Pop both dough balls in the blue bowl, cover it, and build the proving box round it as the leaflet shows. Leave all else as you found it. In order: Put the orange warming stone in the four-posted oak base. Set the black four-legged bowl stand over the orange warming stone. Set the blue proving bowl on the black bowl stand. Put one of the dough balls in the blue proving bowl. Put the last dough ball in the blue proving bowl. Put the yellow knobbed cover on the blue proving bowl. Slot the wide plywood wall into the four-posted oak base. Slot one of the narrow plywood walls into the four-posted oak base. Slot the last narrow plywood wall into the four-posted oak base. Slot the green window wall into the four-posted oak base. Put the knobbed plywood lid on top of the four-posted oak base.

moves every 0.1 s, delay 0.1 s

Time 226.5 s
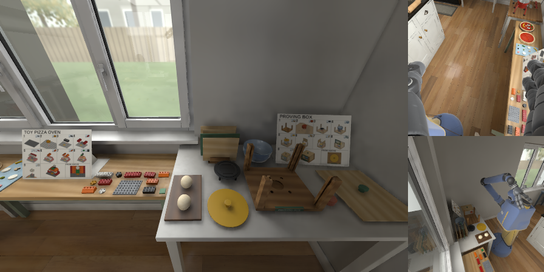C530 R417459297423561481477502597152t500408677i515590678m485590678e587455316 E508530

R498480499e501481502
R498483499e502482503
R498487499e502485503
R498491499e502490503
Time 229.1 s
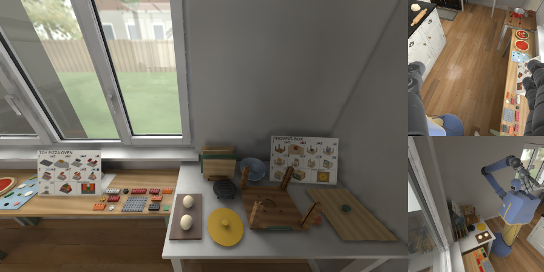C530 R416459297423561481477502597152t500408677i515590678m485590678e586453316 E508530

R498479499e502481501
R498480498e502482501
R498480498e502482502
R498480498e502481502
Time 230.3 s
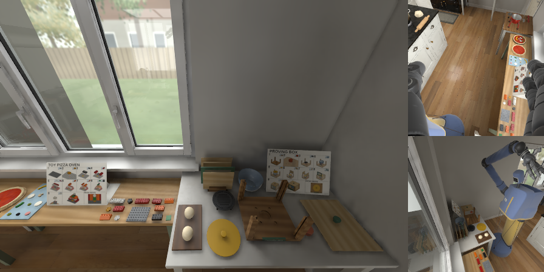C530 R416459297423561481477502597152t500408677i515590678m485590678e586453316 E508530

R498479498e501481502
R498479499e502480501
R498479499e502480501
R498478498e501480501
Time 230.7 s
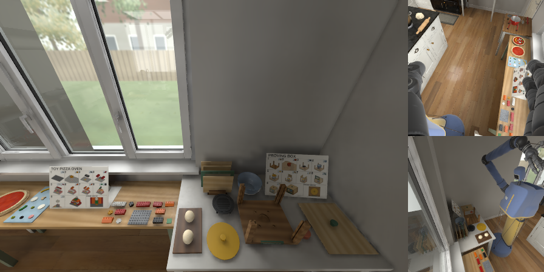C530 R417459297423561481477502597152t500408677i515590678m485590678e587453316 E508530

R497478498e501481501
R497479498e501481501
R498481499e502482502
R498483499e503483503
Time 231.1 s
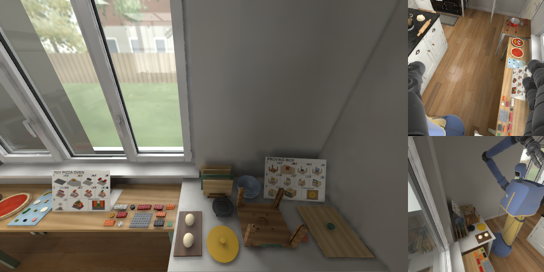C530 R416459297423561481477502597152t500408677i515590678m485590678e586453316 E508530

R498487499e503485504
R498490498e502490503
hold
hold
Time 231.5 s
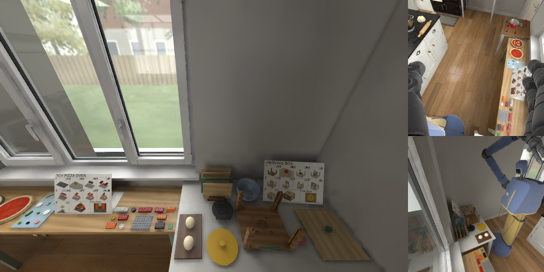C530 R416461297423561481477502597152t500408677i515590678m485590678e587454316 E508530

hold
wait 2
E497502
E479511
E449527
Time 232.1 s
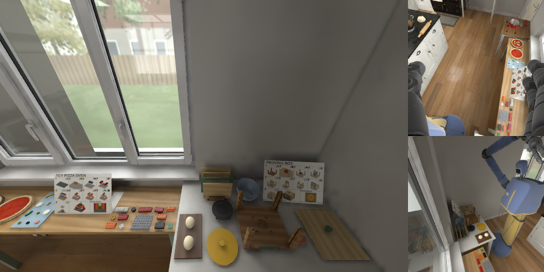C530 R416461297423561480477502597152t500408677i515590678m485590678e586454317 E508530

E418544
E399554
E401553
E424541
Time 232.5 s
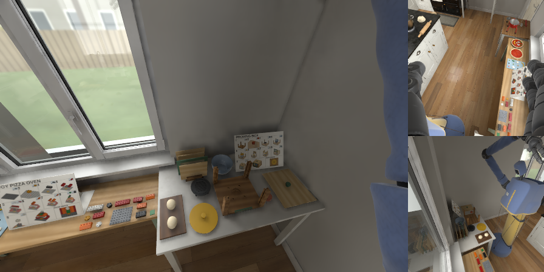C540 R398457266434561456446502584152t500408677i515590678m485590678e552450341 E489541

hold
hold
hold
hold
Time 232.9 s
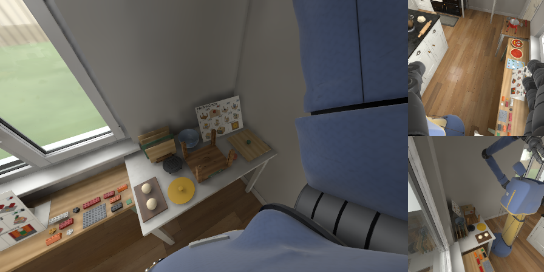C546 R393455246444561444430502572152t500408677i515590678m485590678e529448351 E477547

hold
hold
hold
R502505508499502499500t500507500i500493500m500493500
R505511520497505499500t500512500i500488500m500488500
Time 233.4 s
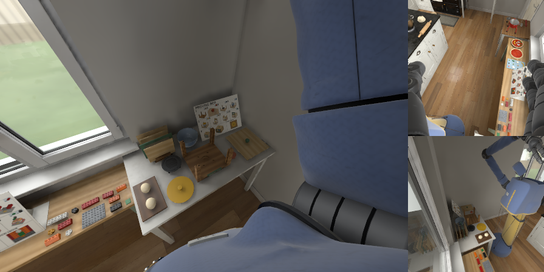C547 R394456247444561444431502572152t500410677i515588679m485588679e530449352 E477547

R509518534494509498500t500511500i500489500m500489500
R512524544492512497500t500509499i500490499m500490499
R514528550491514496500t500507499i500490499m500490499
R514529550490516495500t500506500i500489500m500489500
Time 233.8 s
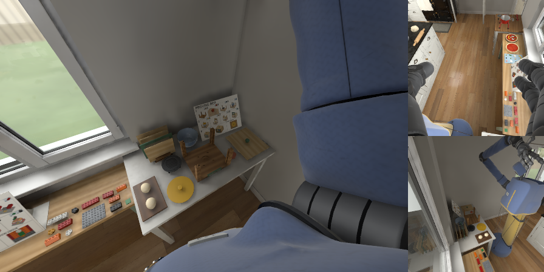C547 R398466266437557447444514582125t500424677i515572678m485572678e541461365 E477547

R514530548489517494500t500506500i500488500m500488500
R515531547489518493500t500507500i500488500m500488500
R517531547488519493500t500508500i500488500m500488500
R520532547487520493500t500508500i500488500m500488500
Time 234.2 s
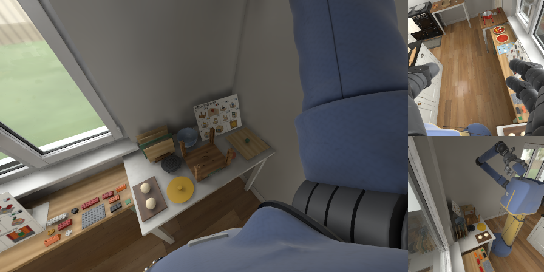C547 R405479288429554455469533589103t500433677i515558678m485558678e555475376 E477547

R524534546486520493500t500509500i500489500m500489500
R527535543486521492500t500509500i500495500m500495500
R529535539486522492500t500509500i500496500m500496500e548526507
R531536535486522491500t500509500e549523503
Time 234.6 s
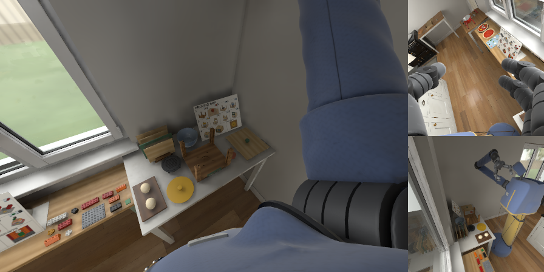C547 R417495308422553467501554584083t500444677i515549678m485549678e574488381 E477547

R534537533485522491500t500498500i500499500m500499500e549525501
R535537531485522490500t500506499i500492499m500492499e548525499
R537537530484523490500t500504500i500499500m500499500e547522495
R537538530484524489500e545519493
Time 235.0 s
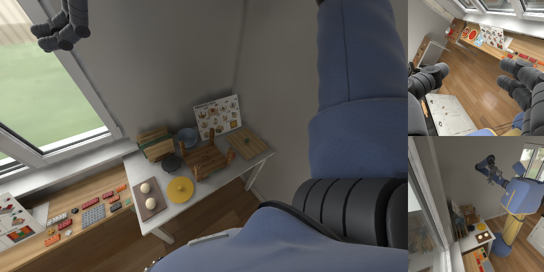C547 R432511323421557480535570562072t500450676i515544678m485544678e593498381 E477547

R538537529485523489500t500502500e542517491
R538537527485523489500e540517490
R538537527485524489500t500501500e538515489
R538537527485523489500e535514487
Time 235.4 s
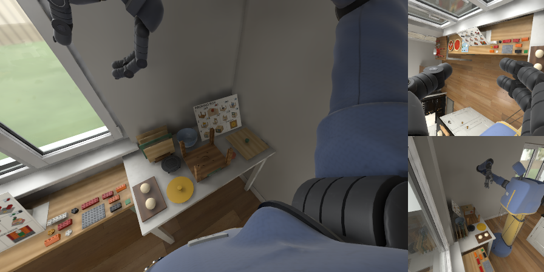C547 R449528336425566493562574527072t500451676i515546678m485546678e610505378 E477547

R538537526486523488500
R539537526486523488500
R539536526487523487500
R539537527487523487500
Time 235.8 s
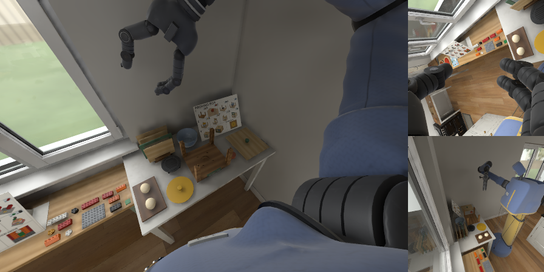C547 R469547351438578502577562483072t500452676i515546678m485546678e621511373 E477547

R539537527487522487500e521511490
R539537526488521487500e519511491
R539537526490521487500e518506490
R538537526490520487500e520494484
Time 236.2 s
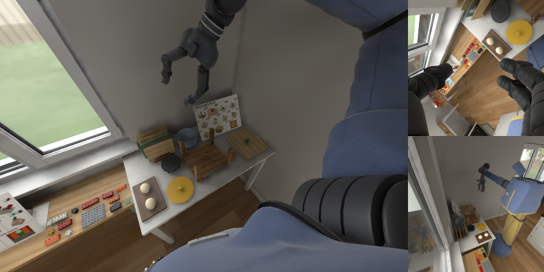C547 R484562361451587504576545453072t500452676i515546678m485546678e629515369 E477547

R538537527491519487500e521481478
R539536526491519487500e518477478
R539537527492518487500e513480482
R538537528493517488500e508489488
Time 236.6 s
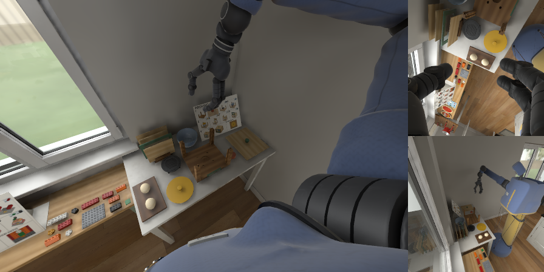C547 R504581375470595501564521426072t500452676i515546678m485546678e636507361 E477547

R538538528494515488500e506501496
R538538528495514489500e504510501
R538540527495513489500
R538540526496512490500
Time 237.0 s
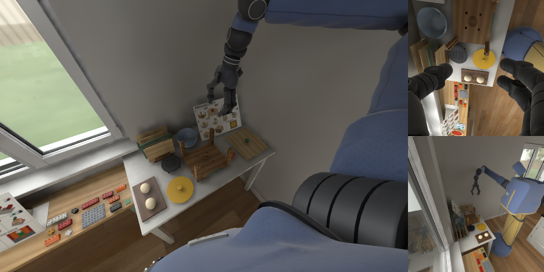C547 R522599387485599496549504413072t500452676i515546678m485546678e638510361 E477547

R538541526498508492500
R537542525499504495500e515523496
R537544524e517525493
R535545524e518527492
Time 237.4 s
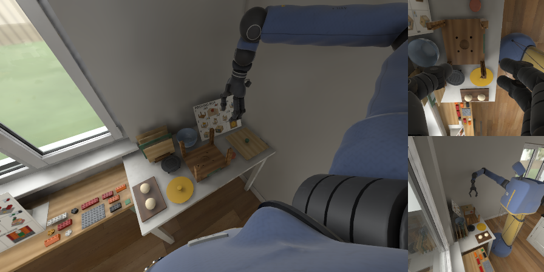C547 R536615397490599494544499410072t500452676i515546678m485546678e643519359 E477547

R533548523502500499500e517527492
R530550521e513526494
R525553518e510524496
R520557515e506522499
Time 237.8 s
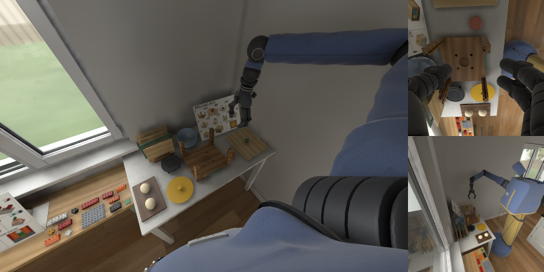C547 R549637406490599494543499410072t500452677i515546678m485546678e648529357 E477547

R515559511
R510560508
R506561505
R503563503e491520511
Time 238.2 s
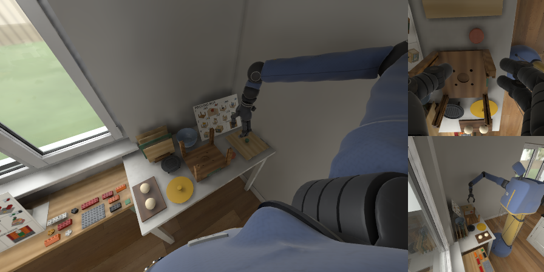C547 R555664409491599494543499410072t500452677i515546678m485546678e647538360 E477547

R501562502e489519512
R499562501e488521513
R498560500e486522514
R498553500e486522513
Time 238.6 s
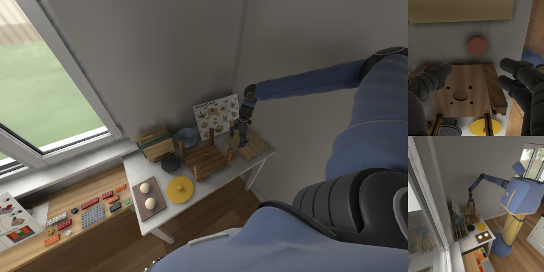C547 R556691410491599494543499410072t500452677i515546678m485546678e641546366 E477547

R498540500
R498527499
R498512500e501519499
Re504514497
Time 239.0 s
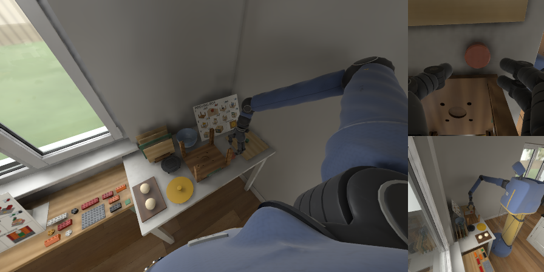C547 R556704410491599495543499410072t500452677i515546678m485546678e638554368 E477547

R499499498
hold
hold
hold
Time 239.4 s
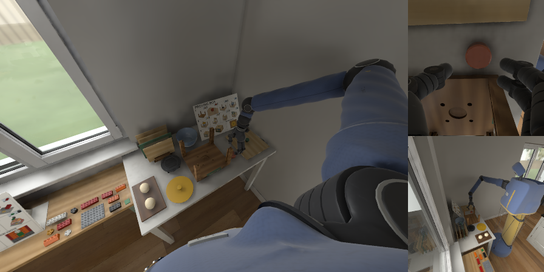C547 R555703410491599495544500410072t500452677i515546678m485546678e639553368 E477547

R499498498
R498497498
hold
hold
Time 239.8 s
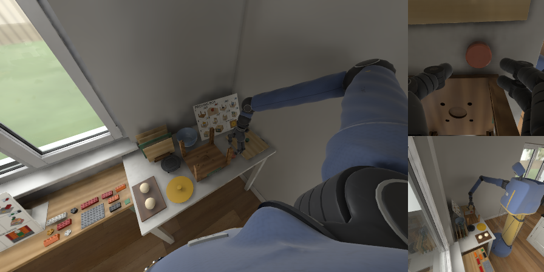C547 R555703410491599495544500410072t500452677i515546678m485546678e639553368 E477547

hold
R500506497e501511499
R501514495e503518497
R501519495
R500520498
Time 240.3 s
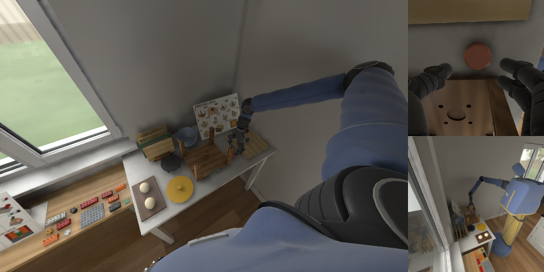C547 R556706409491599495544500410072t500452677i515546678m485546678e639557368 E477547

R499523499
R498522499
R499518499
R500514499
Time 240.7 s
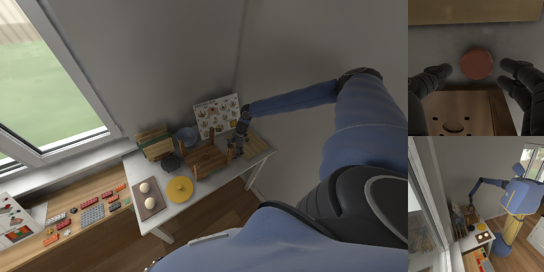C547 R555716409491599495544500410072t500452677i515546678m485546678e636562370 E477547

R500507499
R500502498
hold
hold
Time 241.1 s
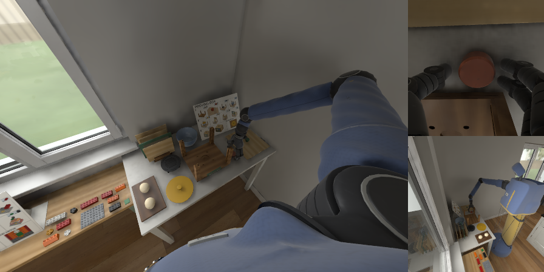C547 R555719409491599495544500410072t500452677i515546678m485546678e635563370 E477547

R499498499t500504500i500496500m500496500
Rt500512500i500488500m500488500
Rt500512500i500488500m500488500
Rt500512500i500488500m500488500
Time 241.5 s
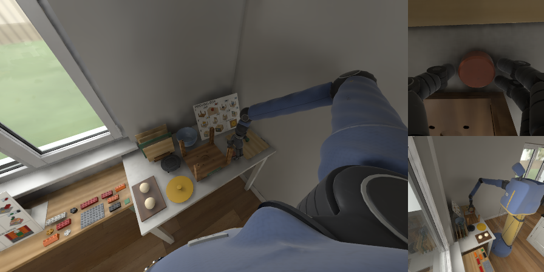C547 R555719409491599495544500410054t500461677i515537678m485537678e635563370 E477547

Rt500503499i500497499m500497499
Rt500515496i500490497m500490497
Rt500527491i500481494m500481494
Rt500532488i500476493m500477493
R499496499t500530489m500477493
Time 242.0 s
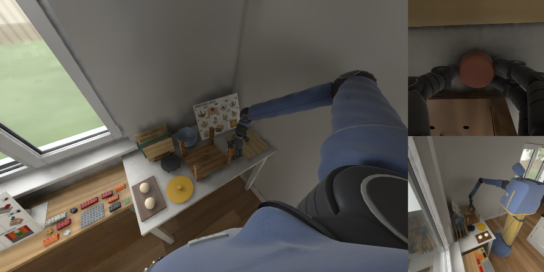C547 R555719409491599495544500410049t500464676i515535678m485535678e635563370 E477547

R499485499t500531489i500474493m500475493
R500472499
R500458498e513482491
R500448498e514478490
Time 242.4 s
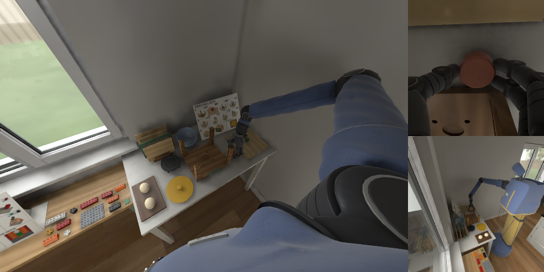C547 R555712409490599496544500410048t500465676i515535678m485535678e639559367 E477547

R499443498e513478491
R498442498e513482490
R496442499e512481491
R493443498
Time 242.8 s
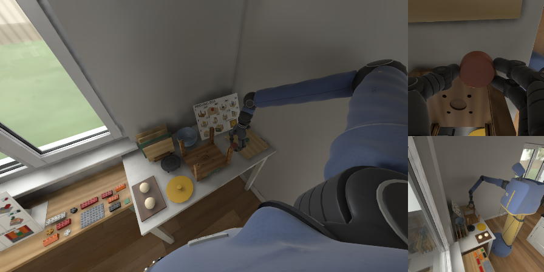C547 R555689409490599496544501410048t500465676i515535678m485535678e645550362 E477547

R482450495
R470457493
R457474491e476491520
R447492489e466494528
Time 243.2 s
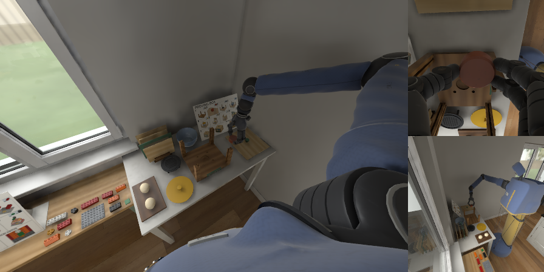C547 R543669407490599496543501410048t500465676i515535678m485535678e641545366 E477547

R444504488e462498530
R445508488e459502529
R446512488e460508527
R449516489e460509525
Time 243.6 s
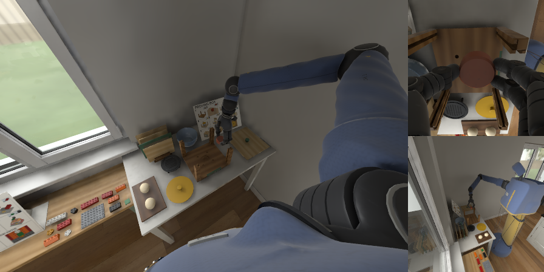C547 R523672402491600495544500410048t500465676i515535678m485535678e623545378 E477547

R455526490
R463535491
R477546494
R489551497e483529507
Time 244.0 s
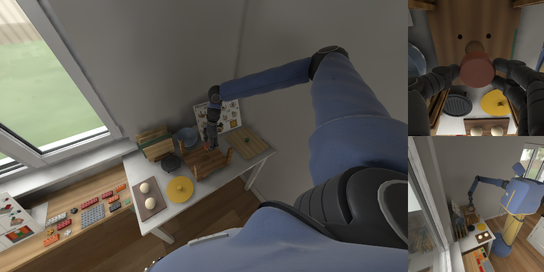C547 R506685399491600495544500410048t500465676i515535678m485535678e607553387 E477547

R497553498e487530504
R500550499e490529502
R501540499e495525500
R501527499e498518499
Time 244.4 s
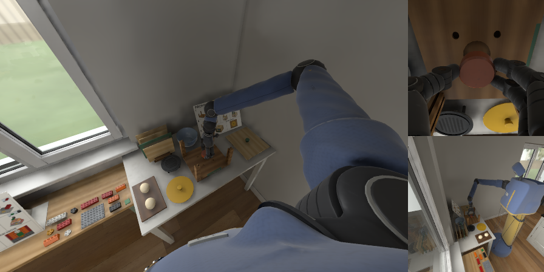C547 R504708398491599495544499410048t500465676i515535678m485535678e601565388 E477547

R501513499e500509499
hold
hold
hold
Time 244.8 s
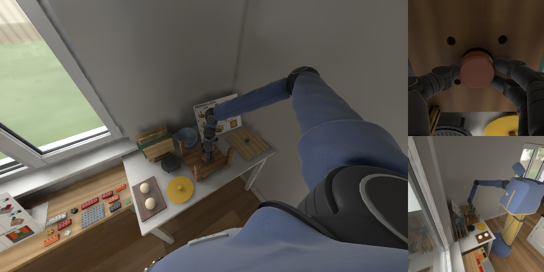C547 R504714399491599495544500410048t500465676i515535678m485535678e601567388 E477547

hold
hold
hold
R500498499
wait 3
R500500499
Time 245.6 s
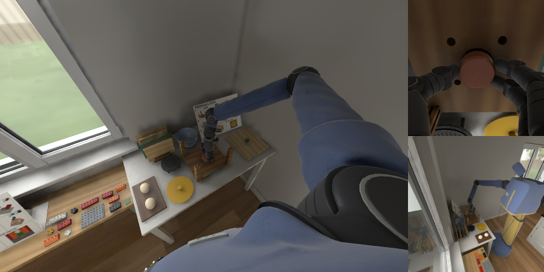C547 R504714399491599496544500410048t500465676i515535678m485535678e601567388 E477547

R499503498500501499500
R499504498
R499504499
R500504499
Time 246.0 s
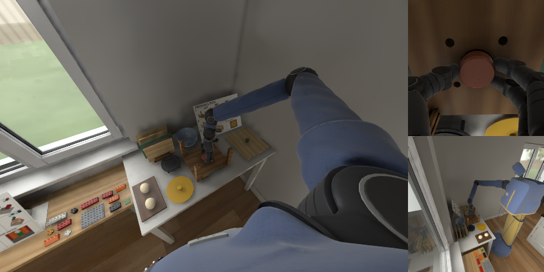C547 R504716399491600496543500410048t500465676i515535678m485535678e600568389 E477547

R500504498
R500504498
R499504498
R499498499
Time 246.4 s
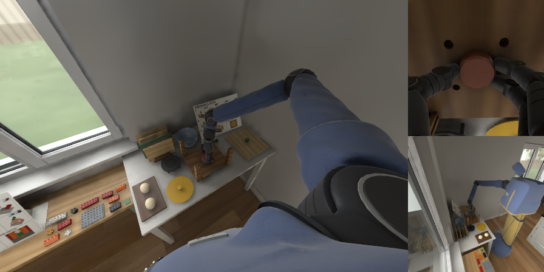C547 R504717399492600495543499410048t500464676i515535677m485535678e599569389 E477547

hold
hold
R500498498
hold
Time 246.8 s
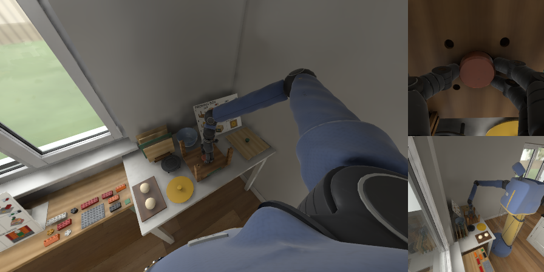C547 R504717399492600495543499410048t500464676i515535678m485535678e599569389 E477547

hold
Rt500519494i500484496m500484496
Rt500503500i500497500m500497500
R499497499t500499500i500501500m500501500
R499495499t500498500i500503500m500503500
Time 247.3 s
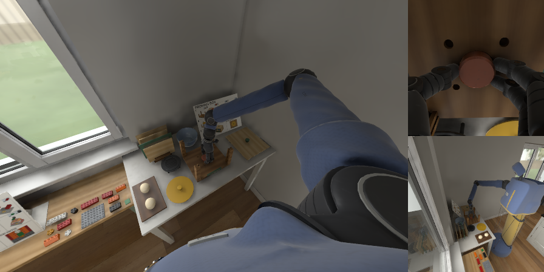C547 R504717399492600495543500410051t500462676i515536678m485536678e599569389 E477547

R500486498t500498500i500504500m500504500
R500475498t500495500i500506500m500506500
R499462499t500486500i500514500m500514500
R498452499500501500500t500479500i500520500m500520500e511475498
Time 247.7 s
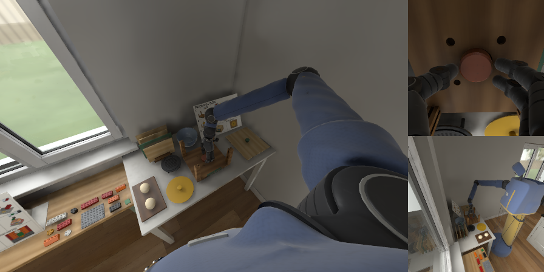C547 R504710398491600496543500410060t500458676i515541678m485541678e602564388 E477547

R497448498499507500500t500475500i500525500m500525500e510473498
R492448497499513501500t500474500i500527500m500526500
R480454495499517501500t500473500i500527500m500527500
R468460493499520502500t500479501i500519500m500520500
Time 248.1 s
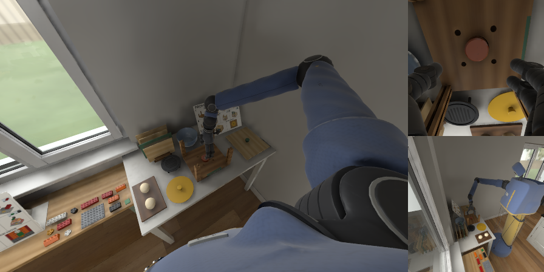C547 R502688398489599497530500405122t500427677i515572679m485571679e606554387 E477547

R458471491499522502500i500512500m500512500
R453478490499523502500t500495500i500507499m500507499e471497511
R450484489500523502500t500496499
R449486489500523502500t500498499i500502500m500502500
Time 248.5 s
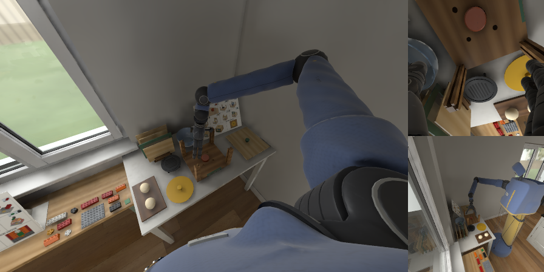C547 R484678395486599500498500400152t500410677i515589678m485589678e594553392 E477547

R449488488500521502500
R449488488501517502500
R448491488501511502500
R449496489501505501500e452499508
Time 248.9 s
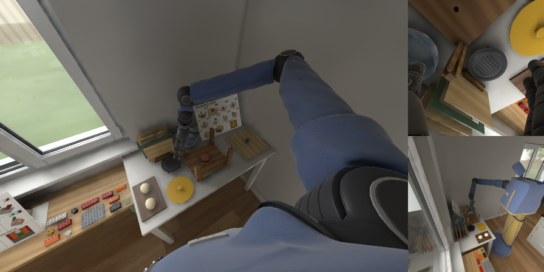C547 R459673390484599505468500405152t500408677i515591678m485591678e575555396 E477547

R455510490e455503506
R463524492500500500500
R477539494
R489547496
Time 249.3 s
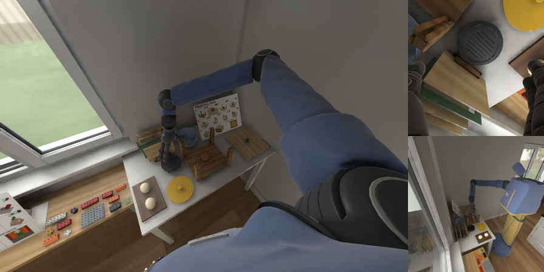C547 R445679388484599505467500406152t500408677i515591678m485591678e558559398 E477547

R498550498e495535497
R500547498e498529497
R501537499
R500525499
